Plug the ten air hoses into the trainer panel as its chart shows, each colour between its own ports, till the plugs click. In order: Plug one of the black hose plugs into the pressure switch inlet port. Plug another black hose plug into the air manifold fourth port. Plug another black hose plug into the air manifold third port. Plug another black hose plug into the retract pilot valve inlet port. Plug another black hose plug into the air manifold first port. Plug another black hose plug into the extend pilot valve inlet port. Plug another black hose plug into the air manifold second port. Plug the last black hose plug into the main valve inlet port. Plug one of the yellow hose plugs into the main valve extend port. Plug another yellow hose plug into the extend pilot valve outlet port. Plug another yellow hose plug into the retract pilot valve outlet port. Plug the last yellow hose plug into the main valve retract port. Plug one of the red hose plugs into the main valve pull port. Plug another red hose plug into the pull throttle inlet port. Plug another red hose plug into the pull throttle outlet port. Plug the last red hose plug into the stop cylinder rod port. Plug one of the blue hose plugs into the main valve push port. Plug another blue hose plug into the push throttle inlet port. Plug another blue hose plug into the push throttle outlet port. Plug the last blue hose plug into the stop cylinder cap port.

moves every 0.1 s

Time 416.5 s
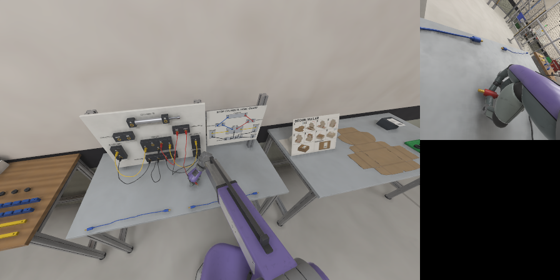C544 R473727377491599508430500428000t517536604i520558604m507532574r492528568l484530559e502668373

R500478499m500500497r500500497l500501499
R501474500
R501474500
R501482499m500501499r500500497l500500499
hold
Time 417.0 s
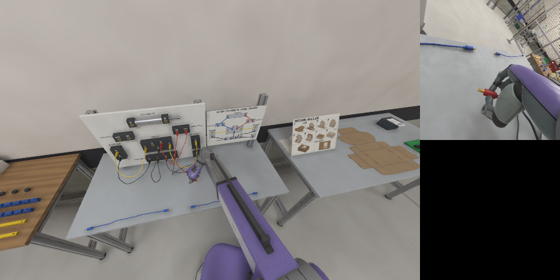C544 R473716377491599509430500428000t518536604i520558604m507532571r492528565l483531557e502659372

R501498499
hold
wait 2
R501493498t501512493i502487492r499501499
R501486495500502500500t501511493
R501482489500506499500i502488492
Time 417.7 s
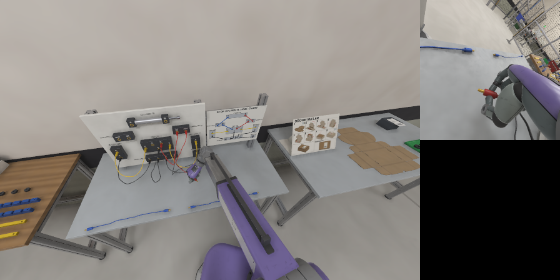C544 R473715377491599508430500428000t518536604i520558604m507533570r492528564l483531556e502657371

R502483484500511498500i502488492
R502484479501516498500t501510494i502488493r500500499
R502484476501519497500
R503485475500520497500
R503485475499521497500
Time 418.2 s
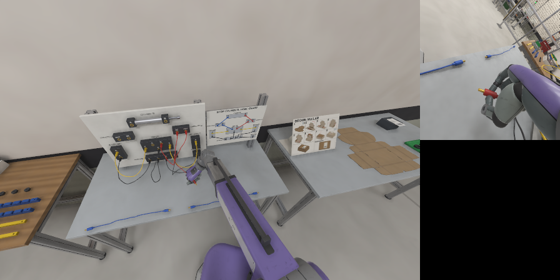C544 R474706367498599510414504450000t518536604i519558604m507533570r492529564l483531556e505649356

R503486475499521497500
R503486475499520497500
R503486475499520497500
R502487477499520497500
R498488484499521497500
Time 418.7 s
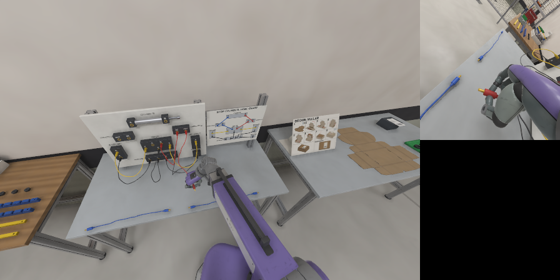C544 R475700355507599507402508482000t518536604i519558604m507533570r492529564l483531556e507642337

R494491493499521497500
R490491500498520498500
R488490504498520498500
R486487505498521498500
R485484503498521497500
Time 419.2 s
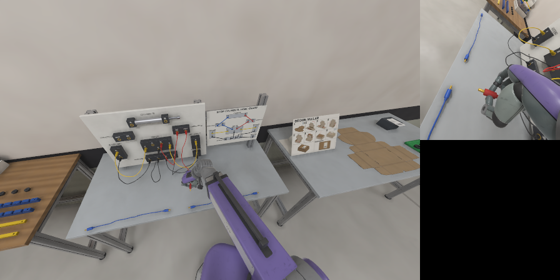C544 R470695355513599500402513517000t518536604i519558604m507533570r492529564l483531556e502637331

R485478501498520498500
R485474501498520498500
R486471500497521499500
R488470500497521499500
R491469499497521499500
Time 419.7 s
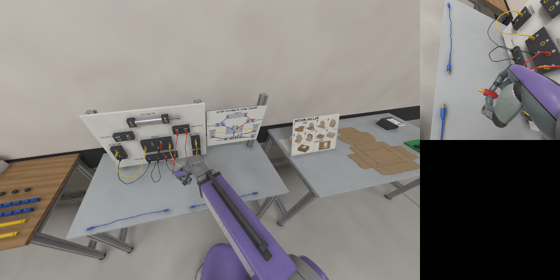C544 R463683355515598490415518549000t518536604i519558604m507533570r492529564l483531556e494627328

R494470498497520499500
R496472498497520499500
R498474498496520499500
R500476498496521499500
R501478499497521500500
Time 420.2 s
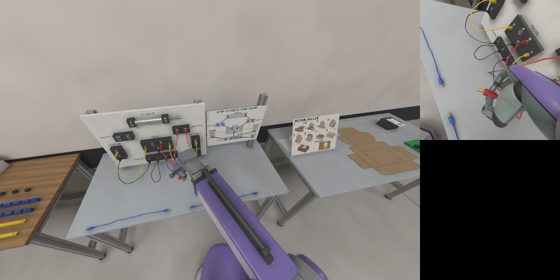C544 R460669354511597480437523574000t518536604i519558604m507533570r492529564l483531556e490615325

R503480499497521500500
R504481499496520500500
R504483499496520500500
R503484501497520500500t500509494
R499484507497521501500
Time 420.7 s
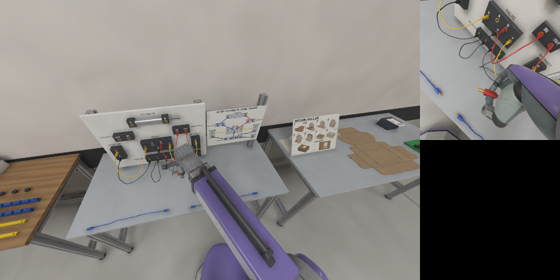C544 R461661353503596472466527590000t518536604i519558604m507533570r492529564l483531556e488608323

R495483513496521501500
R492484518496521501500
R491484520497520501500
R491484520497520502500
R491484520497520502500
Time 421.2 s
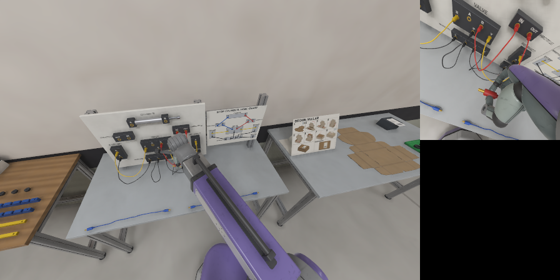C544 R457653362490594468498532595000t518536604i519558604m507533570r492529564l483531556e482601331

R491484520498521502500
R491484520498521502500
R491484520498521502500
R491484520498520503500
R491484519498520503500
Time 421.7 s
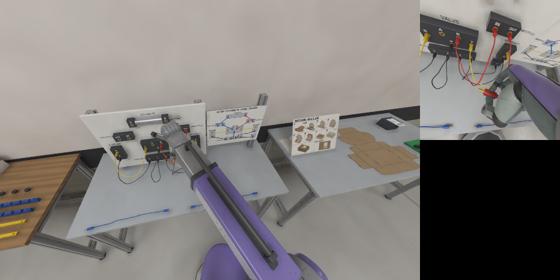C544 R452645372475592470530537588000t517536604i519558604m507533570r492529564l483531556e475594341

R491485519498520503500
R491485519498520503500
R491485520499521503500
R491484520499521503500
R491485519499520503500
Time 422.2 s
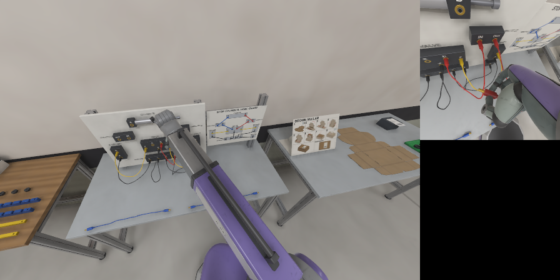C544 R447638382461590479556541572000t517536604i519558604m507533570r492529564l483531556e468588350

R491485519500520504500
R491485519500521504500
R491485519500521504500
R491486520500520503500
R491486520500520503500
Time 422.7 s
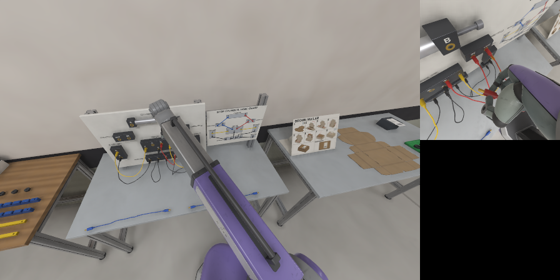C544 R441631393451587494575546548000t517536604i519558604m507533570r492529564l483531556e462582359

R491487520500520504500
R491488521501521504500
R491490521501521503500
R493493519501518503500
R495497518501515503500
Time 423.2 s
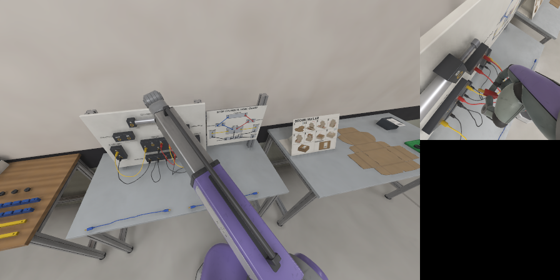C544 R437626404447584512584550521000t517536604i519558604m507533570r492529564l483531556e455578368

R497500517501510502500
R497501515501506501500
R499500509
R500499503501501500500
R501499499
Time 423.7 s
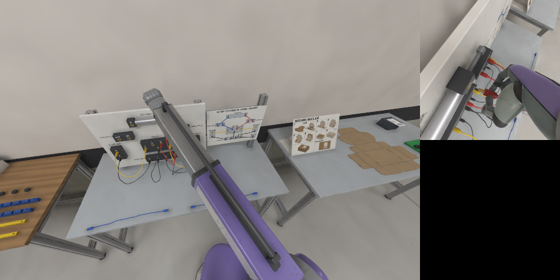C544 R435627410447583519585551513000t517536604i519558604m507533570r492529564l483531556e453578373

hold
hold
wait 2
R501498498
Rt501508495i503488491
hold
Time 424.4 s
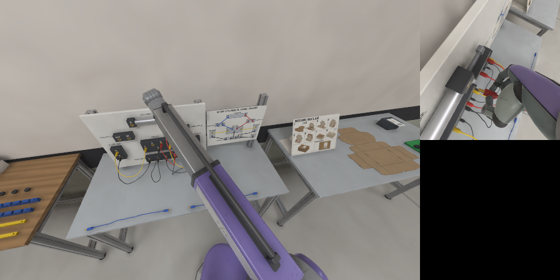C544 R435627410448583519585551513000t518536604i519558604m507533570r492529564l483531556e453578373

R501499499
hold
hold
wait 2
R500499504497503501500
R498499509495506501500
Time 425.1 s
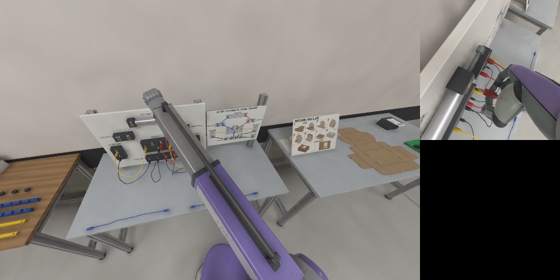C544 R435627411448583519585552510000t518536604i519558604m507533570r492529564l483531556e452578374

R498499510496505501500
R499499507
R500498504
R500498504
R500499503
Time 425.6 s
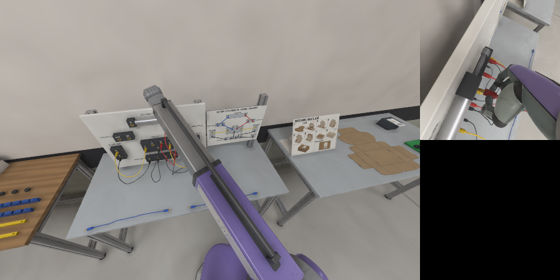C544 R434627414448583518585552506000t518536604i519558604m507533570r492529564l483531556e451577379

R500499503
R501499502
R501499502
hold
hold
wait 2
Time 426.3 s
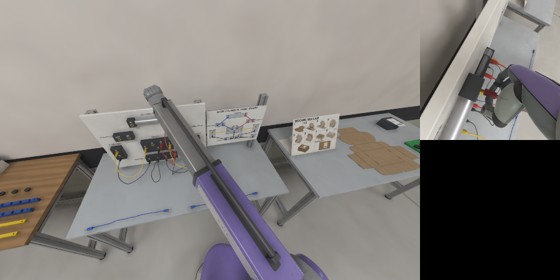C544 R434627415448583518585552506000t518536604i519558604m507533570r492529564l483531556e451577381

R501499501
R500499502t500513492i503484489l501500501
R500499503
R500499504t501514491i504483488
R500499504t501514492
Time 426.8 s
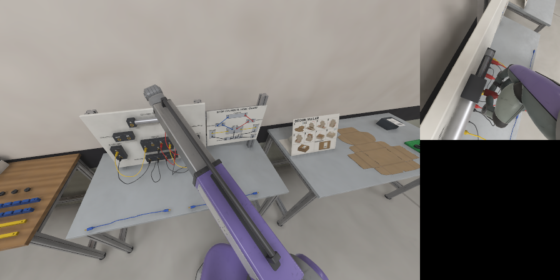C544 R434627416448583518585552506000t517536604i520558604m507533570r492529564l483531556e450577382

R499498505
R499499506
R499499507
R499499508
R499499508
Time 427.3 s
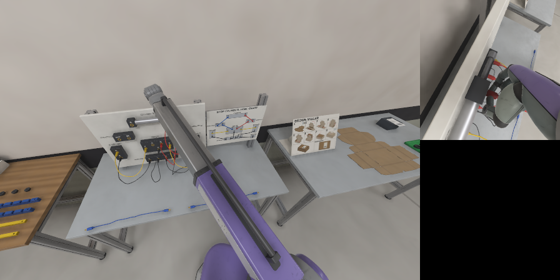C544 R433627419448583518585552505000t516536604i519558604m507533570r492529564l483531556e450577384

hold
hold
R500499501
R501499498
R501499496
R502498496
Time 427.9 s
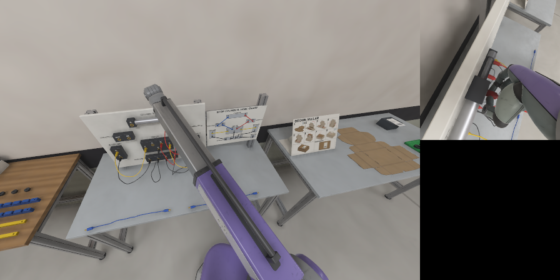C544 R433627418448583519585552506000t517536604i519558604m507533570r492529564l483531556e450577383

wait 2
R501498498t502511494i503488492
R501499499t501504498i501496498
Rt500499500i500501500r500500499l500500499
R501499500r500500499l500500499
Rt500499500r499500500l500500501
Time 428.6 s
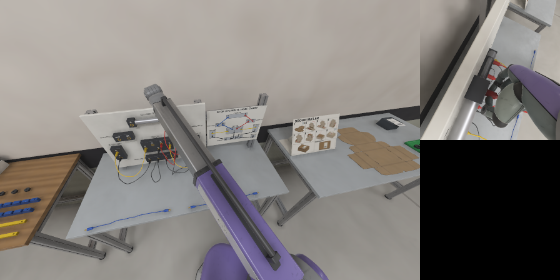C544 R433627418448583518585552506000t517535605i519560604m507533570r492529563l483531555e450577383

Rt500499500i500500499r500500501l500500501
R501498499t500497499i500502500
R502497499t500493501i499507501m500500504r500500503l500500502
R504494497t499490499i498511501m500501505l500500508
R507492494t500494500i499507501m500502511r499502509l501500508
R511487489t500498499m500502509l500501509
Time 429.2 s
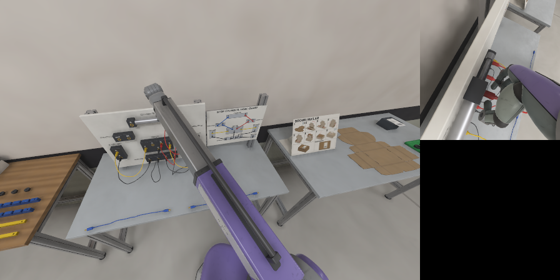C544 R435625417448583518585552506012t517525604i517570605m507533576r492529569l482530562e451576382

R514483484m500503506r500501504l500501504
R517480474i500499500m500501503r500501503l500501502
R518481467m500501503r500501503l500501502
R516486465
R512490469m500501503r500501502l500501504
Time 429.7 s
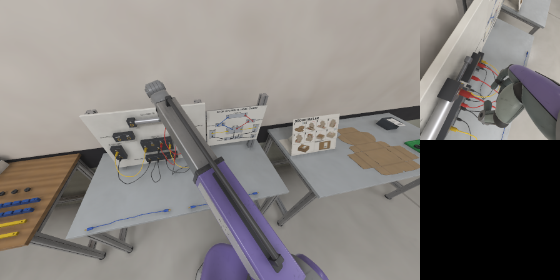C544 R442618405447583519585552506012t517526604i517569605m507536584r492531576l482532567e458569370

R507495480
R503497491m500501502r500500501
hold
hold
hold
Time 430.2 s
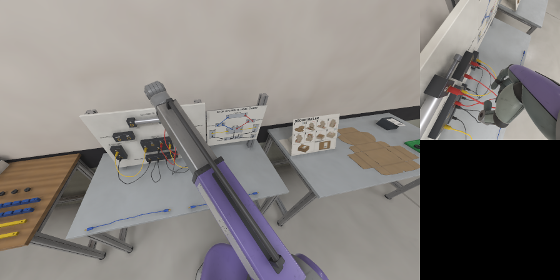C544 R443617400448583518585552506013t517526604i517569605m507537586r492532578l482532570e460569366

R507501491500499500500
R514506483500497499500
R525515481502492498500
R533525485503486496500
R539532488504482495500
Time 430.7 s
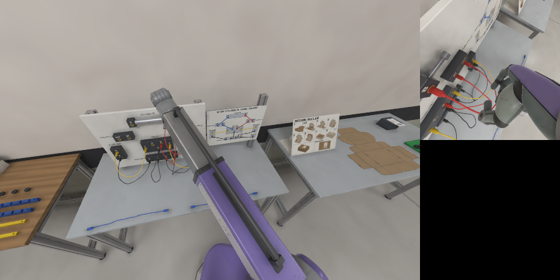C544 R451622394448584515585550515013t517526604i517569605m507537586r492532578l482532570e468574359

R542536490504480494500
R542537490505480495500
R542537491505480495500
R541537491506480495500
R542537492506480495500
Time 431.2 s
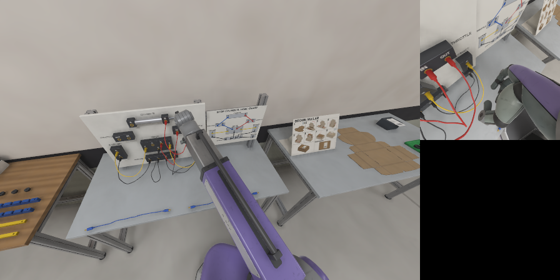C544 R471641389452588504578540548013t517526604i517569605m507537586r492532578l482532570e487592349

R542537491507480496500
R542537491507480497500
R542538491507480498500
R541537494507481498500
R539538502507481498500
